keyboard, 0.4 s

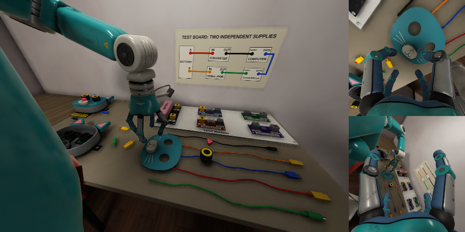R 230 -144 -21, -67 18 72, 74 11 67, 126, tips 0 -73 123, 72 0 123, 0 72 123, -72 0 123. L -81 231 289, 0 100 0, 99 0 -12, 59, tips 0 36 123, 36 0 123, 0 -36 123, -36 0 123. Base. Head 46 31. Camera 309, 0 52 85, 100 0 0

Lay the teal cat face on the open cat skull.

L> d3 f17 s4
